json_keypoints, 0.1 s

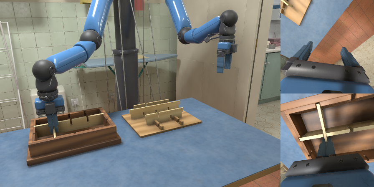R 375 -640 882, 0 0 -100, 21 98 0, 5. L 575 111 1037, 0 0 -100, -28 96 0, 94. Camera 1163 -796 1252, -77 55 -31, 59 81 -3
{"right": {"points": [374.4, -640.3, 1001.6, 372.3, -652.6, 881.6, 377.5, -628.3, 881.6]}, "left": {"points": [574.8, 111.4, 1157.1, 559.2, 166.3, 1037.1, 590.7, 56.7, 1037.0]}}

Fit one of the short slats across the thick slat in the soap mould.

{"right": {"points": [374.4, -640.5, 1001.4, 370.3, -663.0, 881.4, 379.9, -618.2, 881.4]}, "left": {"points": [575.1, 111.0, 1156.9, 559.4, 165.9, 1036.9, 591.0, 56.3, 1036.9]}}
